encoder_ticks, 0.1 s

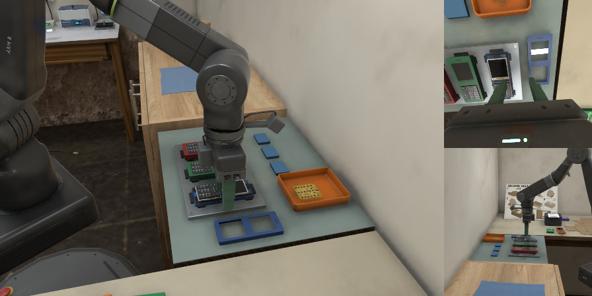R joints 54 35 86 0 59 -21, 297 -436 49, 0 0 -100, -54 -84 0, 48. Torso joints 322. Camera -47 -774 469, 59 59 -55, 70 -71 -1
2662,2451,3022,2049,2720,1809,48,322

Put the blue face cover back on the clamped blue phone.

2696,2505,2942,2048,2745,1776,60,322
